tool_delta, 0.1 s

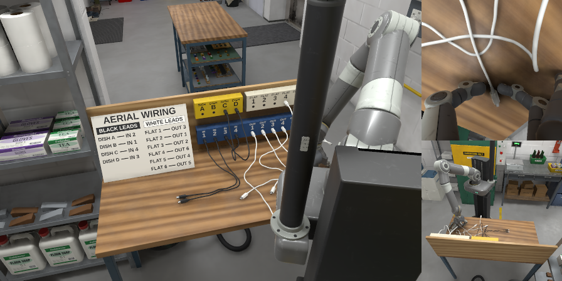R 365 939 974, 0 100 0, 73 0 69, 21, tips 0 -23 158, 30 125 156, 0 21 160, -30 125 157. Base. Camera 944, -3 59 80, 100 4 0

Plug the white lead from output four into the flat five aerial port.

R500500500500500500495t500505500m500496500r500499500 B500500500
